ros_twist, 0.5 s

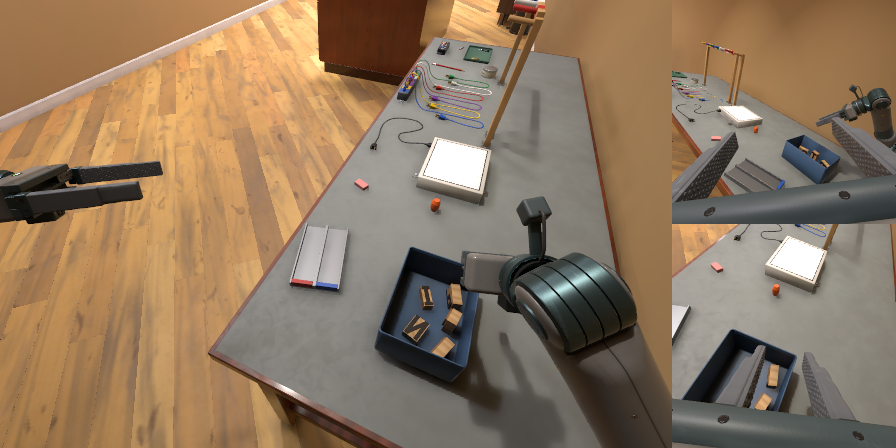R 614 -368 207, 71 -1 -71, 6 -100 7, 51. L 540 184 336, 49 -87 -7, -78 -48 41, 128. Camera 245 -188 648, 65 15 -74, 23 -97 1

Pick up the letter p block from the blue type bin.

right_twist: {linear: {x: 0.018, y: 0.004, z: -0.130}, angular: {x: -0.15, y: 0.16, z: -0.17}}
right_gripper: {position: 0.043}
left_twist: {linear: {x: 0.000, y: 0.001, z: 0.000}, angular: {x: 0.00, y: 0.00, z: 0.00}}
left_gripper: {position: 0.128}
